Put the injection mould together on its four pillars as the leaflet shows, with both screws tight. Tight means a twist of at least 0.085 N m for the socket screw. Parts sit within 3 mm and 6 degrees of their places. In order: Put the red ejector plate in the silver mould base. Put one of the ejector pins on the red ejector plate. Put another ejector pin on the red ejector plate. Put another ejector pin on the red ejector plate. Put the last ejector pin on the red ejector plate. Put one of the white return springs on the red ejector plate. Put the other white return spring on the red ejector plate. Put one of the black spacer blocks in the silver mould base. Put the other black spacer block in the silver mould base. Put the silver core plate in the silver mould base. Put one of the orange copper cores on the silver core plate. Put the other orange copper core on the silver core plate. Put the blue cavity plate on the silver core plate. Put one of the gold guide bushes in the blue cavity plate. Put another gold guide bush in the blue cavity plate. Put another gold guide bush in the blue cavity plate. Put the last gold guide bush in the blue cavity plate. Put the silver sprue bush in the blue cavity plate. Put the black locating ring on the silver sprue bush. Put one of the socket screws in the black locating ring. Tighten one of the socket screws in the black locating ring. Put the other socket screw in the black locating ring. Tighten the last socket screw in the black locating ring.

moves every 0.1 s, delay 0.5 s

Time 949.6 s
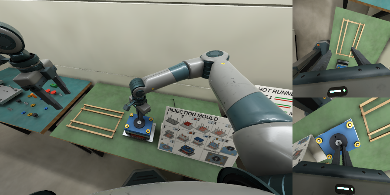C548 R490638331500600499450500587009e571550345 L400586325500600500487500599084e344513261

R502499499500569500500
R502499499500569500500
R502499499500569500500
R502499499500569500500e501509499
R502499499500569500500
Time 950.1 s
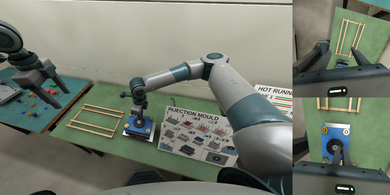C548 R490637331500600500550500587009e572554345 L400585326500600500487500599084e344512261

R502499499500570500500
R502499499500570500500
R502499499500569500500e502510499
R502499499500553500500
R502499499500530500500
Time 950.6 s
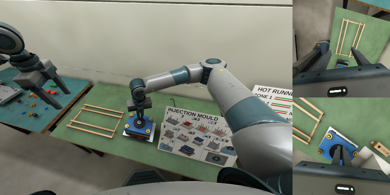C548 R490638331500600500600500501009e573560345 L400586326500600500487500599084e344513262

hold
hold
hold
R502498499500497500510
R502498499500490500507
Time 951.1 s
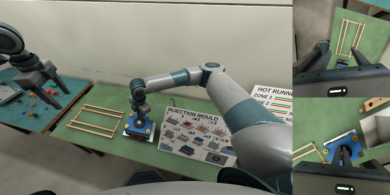C548 R490638331500600500559500419009e574563344 L400586325500600500487500599084e344513261

R501499499500470500500
R500500499500450500500
R500499499500435500500
R500499499500430500500e498487502
R501499499501429500500
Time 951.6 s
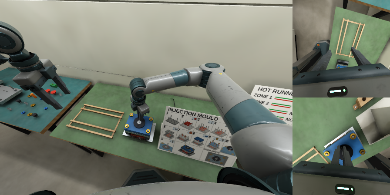C548 R490638331500600500556500417017e574563344 L400586326500600500487500599084e344513262

R501499499501429500500
R501499499500428500500
R501499499500428500500e498490501
R502499499500428500500
R501499499500429500500
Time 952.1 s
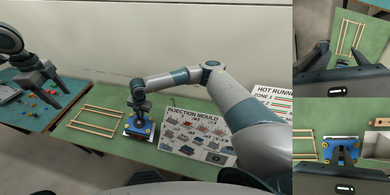C548 R490638331500600499596500472016e573560345 L400586326500600500487500599084e344513261

R501499499500429500500e499489501
R501499499500429500500
R501499499500428500500
R501499499500428500500
R501499499500428500500
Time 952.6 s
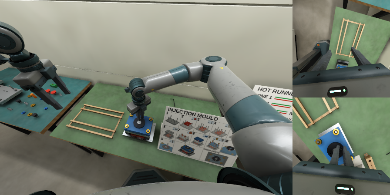C548 R490638331500600500562500579016e572555345 L400586326500600500487500599084e344513262

R501499499500429500500e498490501
R501499499500429500500
R501499499500429500500
R501499499500428500500
R501499499500428500500e496493500
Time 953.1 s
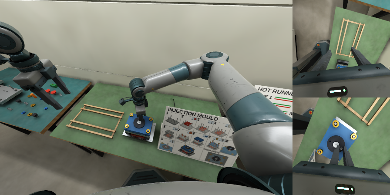C548 R490638331500600500460500592016e571551346 L400586326500600500487500599084e344513262

R502499499500428500500
R501499499500429500500
R501499499501429500500e495493500
R501499499501429500500
R501499499501428500500
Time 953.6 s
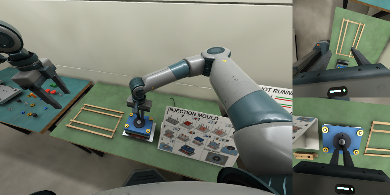C548 R490637331500600500402500520016e571547346 L400585326500600500487500599084e344512261

R502500499500432500484
R501500499500450500500
hold
R501499499500510500500e497498500
R501499499500541500500
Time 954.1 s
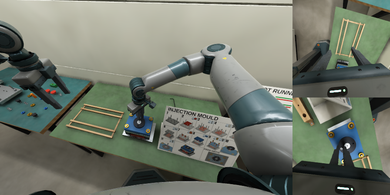C548 R490638331500600500436500423016e570544346 L400586326500600500487500599084e344513261

R501499499500561500500
R501499499500568500500
R501499499500569500500
R501499499500569500500e501508500
R501499499500569500500
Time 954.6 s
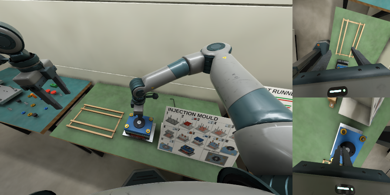C548 R490638331500600500492500400009e569543346 L400586326500600500487500599084e344513262

R501499499500569500500
R502499499500570500500e502506500
R502499499500570500500
R502499499500569500500
R502499499500569500500
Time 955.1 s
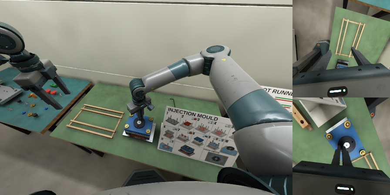C548 R490638331500600500409500460009e570546346 L400586325500600500487500599084e344513261

R502499499500569501500e503506500
R502499499500569501500 Le501500503
R502499499500569500500
R502499499500569500500
R502499499500570500500
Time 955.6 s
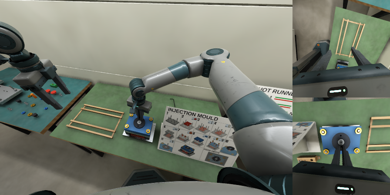C548 R490638331500600500414500550009e571549346 L400586326500600500487500599084e344513261

R502499499500570500500
R502499499500570500500
R502499499500569500500
R502499499500569500500
R502499499500569500500e501511499
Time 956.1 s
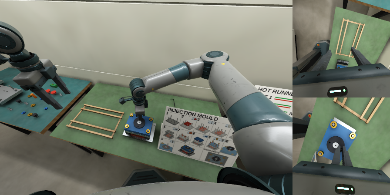C548 R490639331500600500510500600009e572553345 L400586326500600500487500599084e344513262

R502499499500569501500
R502498499500569501500e503508499
R502498499500570501500
R502498499499570500500
R501498499499569500500
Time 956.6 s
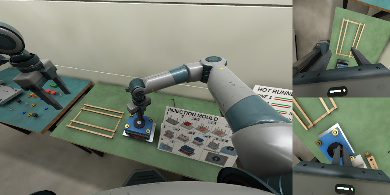C548 R490638331500600500586500551009e572557345 L400586325500600500487500599084e344513262

R501498499500552500500
R501498499500530500500
hold
hold
hold
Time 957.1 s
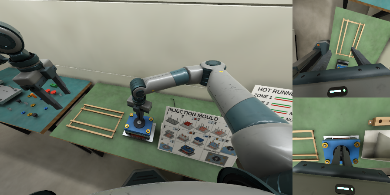C548 R490638331500600500587500451009e574561344 L400586325500600500487500599084e344513261

hold
hold
hold
R501497499
hold
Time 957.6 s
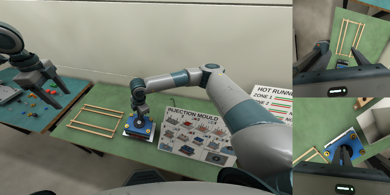C548 R490638331500600500555500417009e574564344 L400586325500600500487500599084e344513261

hold
R501497499500497500510
R501497499500491500507e498494501
R501497499500471500500
R501499498500450500500
R501500499501436500500
R501500499501430500500e498487502
R501500499501429500500
R502499499500429500500
R501499499500429500500
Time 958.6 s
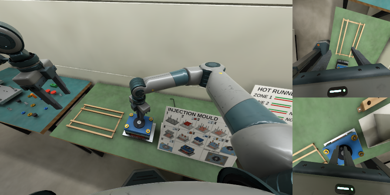C548 R490638331500600500577500436019e573562344 L400586326500600500487500599084e344513262

R502499499500429500500
R501499499500428500500e498490501
R501499499500428500500
R501499499500429500500
R502499499500429500500e499489501
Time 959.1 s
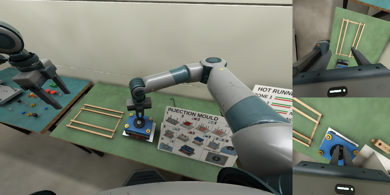C548 R490638331500600500597500525016e572557345 L400586326500600500487500599084e344513262

R501499499500429500500
R501499499500428500500
R501499499500429500500
R501499499500429500500e498490501
R501499499500429500500
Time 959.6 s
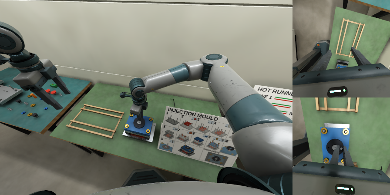C548 R490638331500600500514500599016e572553345 L400586326500600500487500599084e344513262

R501499499500428500500
R501499499500428500500
R501499499500429500500e497494500
R501499499500429500500
R501500499500429500500
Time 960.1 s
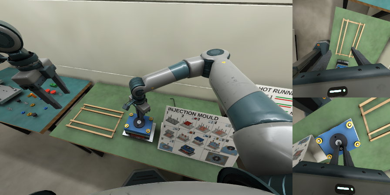C548 R490637331500600500426500568016e571549346 L400585326500600500487500599084e344513261

R501499499500428500500e496494500
R501499499500429500500
R501499499501429500500e496492500
R502500499501432500484
R501499499500449500500
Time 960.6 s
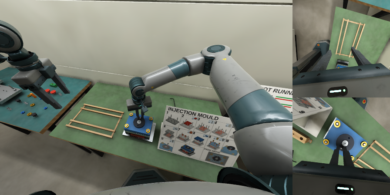C548 R490637331500600500410500457016e570545346 L400585326500600500487500599084e344512261

R501499499500474500500
R501499499500511500500
R501499499500541500500
R501499499500561500500e500503500
R501499499500568501500
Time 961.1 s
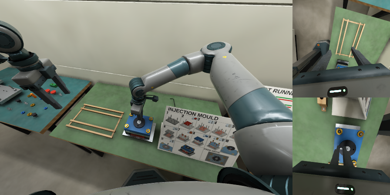C548 R490637331500600500482500402009e569543346 L400585326500600500487500599084e344513261

R501499499500569501500
R501499499500569500500
R501499499500569500500
R501499499500569500500
R501499499500569501500
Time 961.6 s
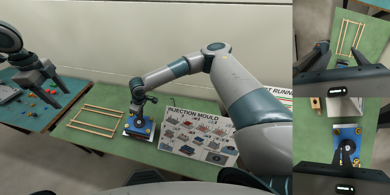C548 R490637331500600500440500420008e569543346 L400585325500600500487500599084e344513261

R501499499500570501500e503505501
R501499499500570501500
R501499499500569500500
R501499499500569500500
R501499499500569500500
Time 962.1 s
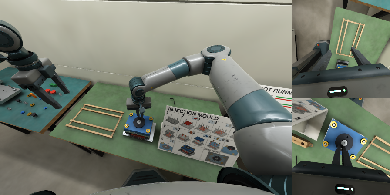C548 R490637331500600500400500501008e570546346 L400585326500600500487500599084e344512261

R501499499500570501500
R501499499500569501500e502509499
R501499499500569501500
R501499499500569500500
R501499499500570500500e502507500
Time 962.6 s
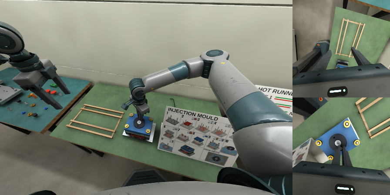C548 R490638331500600500451500587008e571550346 L400586326500600500487500599084e344513262

R501498499500570500500
R501498499500569500500
R501498499500569500500
R501498499500569500500
R501498499500570500500
